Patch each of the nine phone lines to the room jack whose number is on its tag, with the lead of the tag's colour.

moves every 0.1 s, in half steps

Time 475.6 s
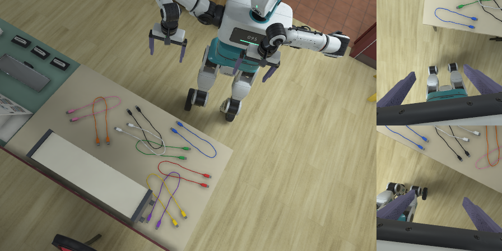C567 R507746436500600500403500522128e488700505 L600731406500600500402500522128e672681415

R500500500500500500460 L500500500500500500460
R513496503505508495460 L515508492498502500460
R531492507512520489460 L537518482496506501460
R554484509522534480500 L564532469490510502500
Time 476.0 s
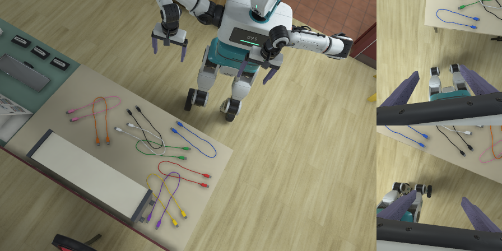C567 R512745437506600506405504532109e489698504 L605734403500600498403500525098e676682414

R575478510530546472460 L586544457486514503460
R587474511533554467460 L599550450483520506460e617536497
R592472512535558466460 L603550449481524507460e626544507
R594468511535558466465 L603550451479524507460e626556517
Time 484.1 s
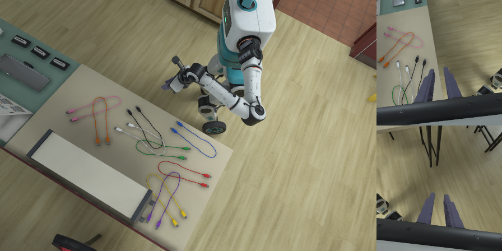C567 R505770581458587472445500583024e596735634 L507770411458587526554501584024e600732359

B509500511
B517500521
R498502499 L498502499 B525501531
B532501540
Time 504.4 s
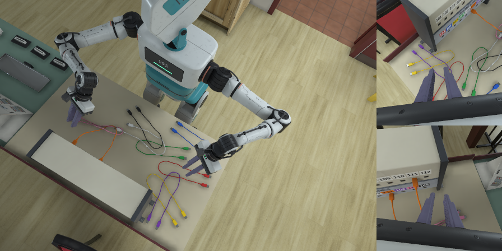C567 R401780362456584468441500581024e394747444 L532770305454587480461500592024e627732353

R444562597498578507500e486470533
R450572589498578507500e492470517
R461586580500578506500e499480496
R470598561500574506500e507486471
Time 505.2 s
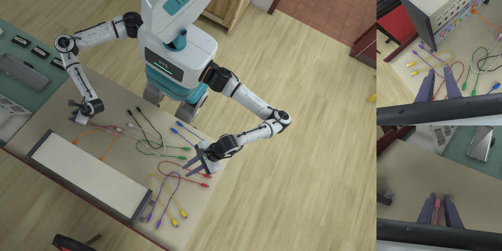C567 R390816384440578514523500597024e396744438 L532770305454587480461501592024e627732353

R502522500498500499500e500510502
hold
R500498500
hold
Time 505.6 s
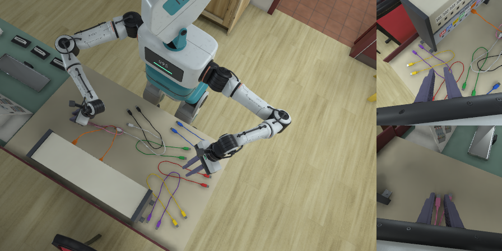C567 R390817384440579514523500597024e396745438 L532770305454587480461501592024e627732353

hold
R476510504500498500497
R453520510
R452532512
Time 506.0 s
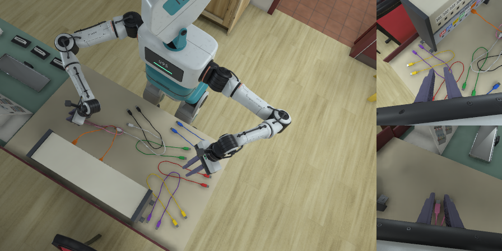C567 R383820385440579513522500598024e395745441 L532770305454587480461501592024e627732353

R465538509500498500500
R484536504
R504530499
R520518497
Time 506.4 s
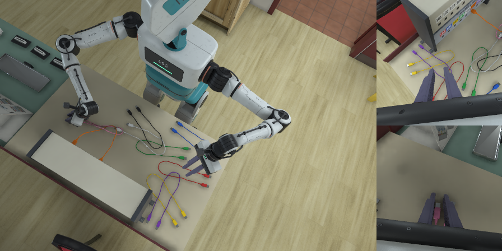C567 R381828386440579513521500598021e395749442 L532770305454587480461501592024e627732353

R527506493
R531500492e507496480
R532500494e508500482
R529502493e508504483
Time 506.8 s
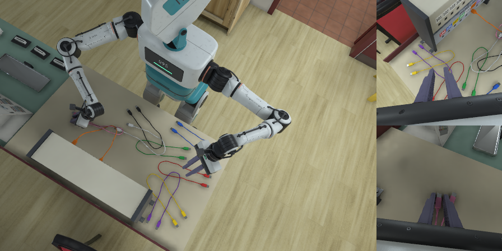C567 R388828384440579513521500598021e396749439 L532770305454587480461501592024e627732353

R526504496
R516502498
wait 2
R502502500500500498479
hold
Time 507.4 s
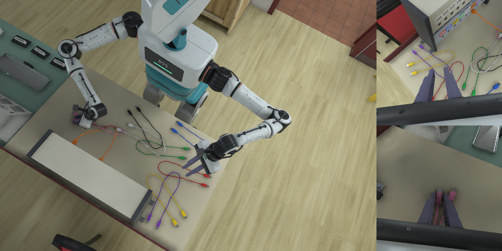C567 R390828384439578513521500598021e397750437 L532770305454587480461501592024e627732353

hold
hold
hold
hold
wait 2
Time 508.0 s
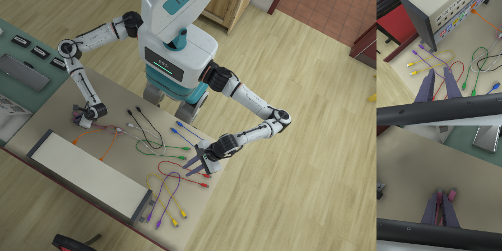C567 R391828384440579513521500598014e397750437 L532770305454587480461501592024e627732353

R523498494
R547486488
R554450486
R550414487e507452469
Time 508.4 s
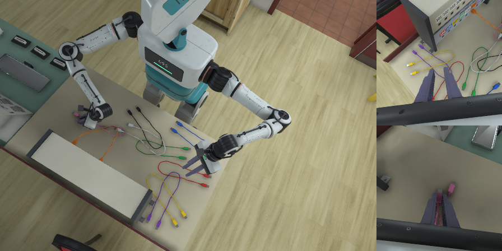C567 R399823382440579512521501598014e399750433 L532770305454587480461501592024e627732353

R553394489e512412458
R552388487502496500500e518384458 Le500500500
R548384477502476500500e522366474
R540384469502452500500e516370504
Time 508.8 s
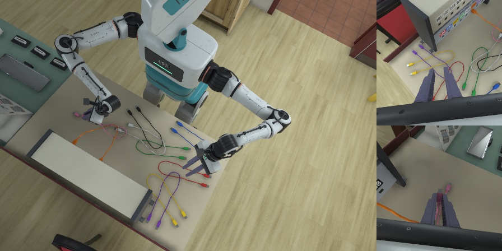C567 R410800378439579507513501599014e402726426 L532770305454587480461501592024e627732353

R526390454500436500500e504402530
R515402438500428500500e493434545
R509412423500424500500e490456548
R511422415500422500500e483480548
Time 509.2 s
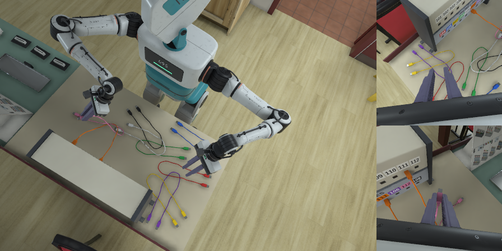C567 R414778365443579476461500592014e402710435 L532770305454587480461501592024e627732353

R514446401500422500500e482504534
R513476398500426500500
R511530423499438502500
R507576455498452500500
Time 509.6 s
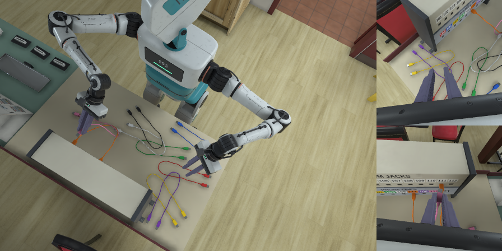C567 R417773346463579451420500560014e398713439 L532770305454587480461501592024e627732353

R501588481498474500500
R499580494e495534495
R500572498500498500500
R500570498
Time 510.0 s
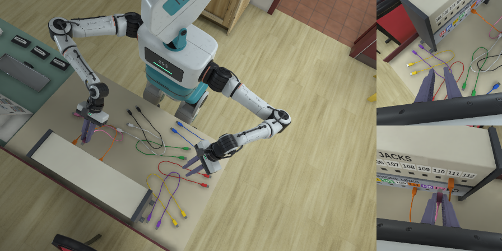C567 R418790343469578446413500550014e396722439 L532770305454587480461501592024e627732353

R496570499
R496568499
R498562499
R500552498e503522489
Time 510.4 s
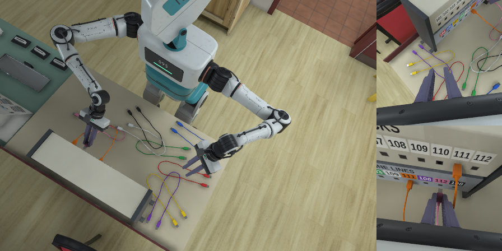C567 R417805342469579446413500550014e396730437 L532770305454587480461501592024e627732353

R500530498
hold
hold
hold
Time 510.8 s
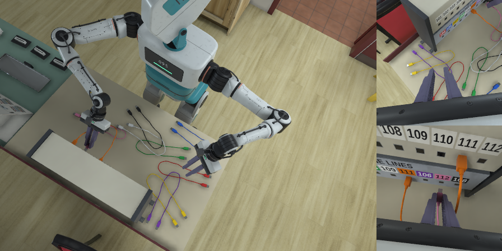C567 R417809342469579446413500550014e396731436 L532770305454587480461501592024e627732353

hold
hold
R498498500
hold
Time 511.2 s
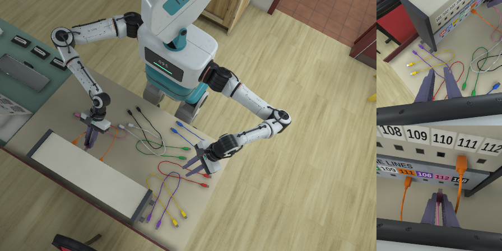C567 R417808342469579446413500550014e396731436 L532770305454587480461501592024e627732353

hold
hold
R493500487498500500500
R488500476495500503500
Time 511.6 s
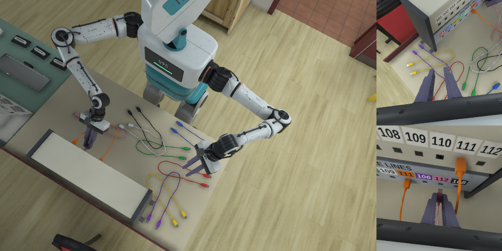C567 R415808340469578446413500550014e396731436 L532770305454587480461501592024e627732353

R488500476
R492500484
R493500487
R493500487
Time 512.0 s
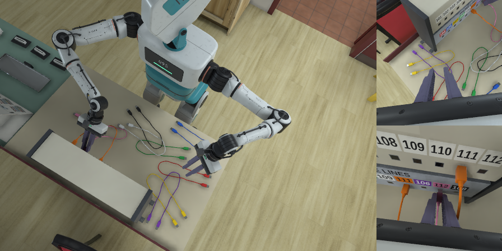C567 R414808337468577445413500550014e397732434 L532770305454587480461501592024e627732353

hold
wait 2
R497498497498500500500
hold
R496500493
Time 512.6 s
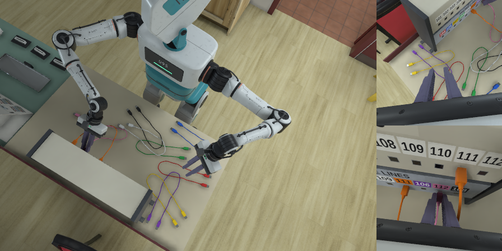C567 R413808336469577445413500550014e397732434 L532770305454587480461501592024e627732353

R492500485
R489500480
R486500477496500501500
R486502479495500503500
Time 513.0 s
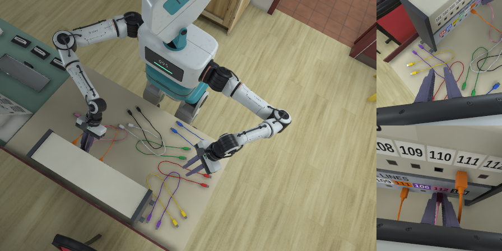C567 R413808335469577445413500550014e398733433 L532770305454587480461501592024e627732353

R487502481493500504500
R490500486
R497498497498500500500
R500498502502500500500e500492500
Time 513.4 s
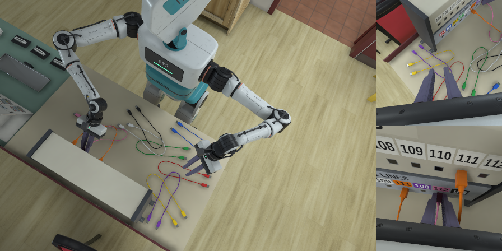C567 R412808335468576444413500549014e397733434 L532770305454587480461501592024e627732353

R500498502e501492498
Re501496498
hold
hold
R500498502500500500510
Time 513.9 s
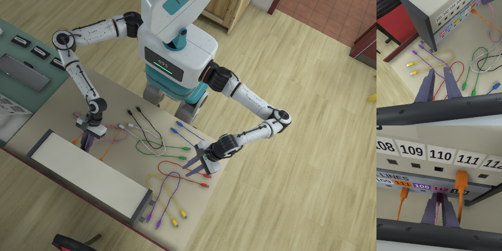C567 R412808335468577444413500549014e397732433 L532770305454587480461501592024e627731353

hold
hold
hold
hold
hold
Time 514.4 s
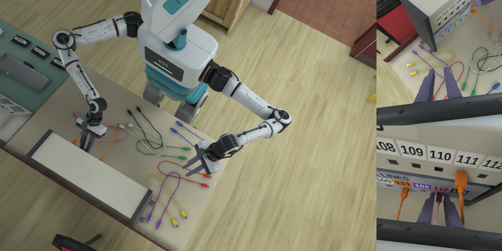C567 R413808335468577444413500549024e397732434 L532770305454587480461501592024e627731353

R504490507
R512472522
R522448540
R530428554e490456534
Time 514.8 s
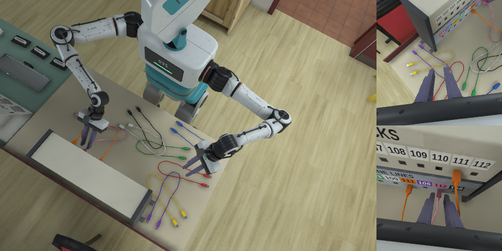C567 R416800341468577444413500549024e396729437 L532770305454587480461501592024e627731353

R536414561
R537408565
R525418572502514500500
R503436584503536497500e504456517
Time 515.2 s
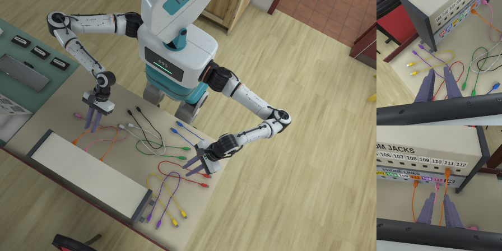C567 R422782357465577447417500556024e394719445 L532770305454587480461501592024e627732353

R472468585505556495500e506468507
R439508577507568494500e503492497
R423536569507574494500e500512492
R424546565506576492500e496522493
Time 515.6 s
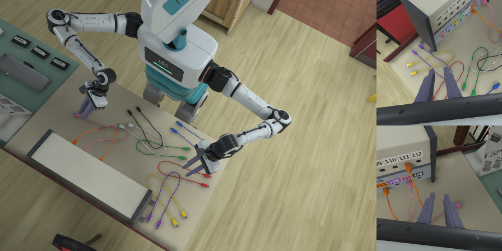C567 R409784373448581473454501589024e395716446 L532770305454587480461501592024e627732353

R429546563504576493500e495524495
R433546560502574493500e495526497
R436554557502574491500e494528501
R435562554500574492500e494534501
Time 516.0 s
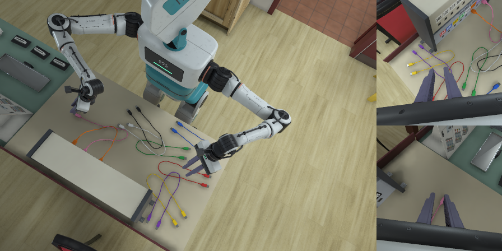C567 R395795386447584505510500600024e393722446 L532770305454587480461501592024e627732353

R449576544499568494500e495542497
R472592530499560494500e501550481
R489590515499542496500e503544481
R499572504498518499500e503532487
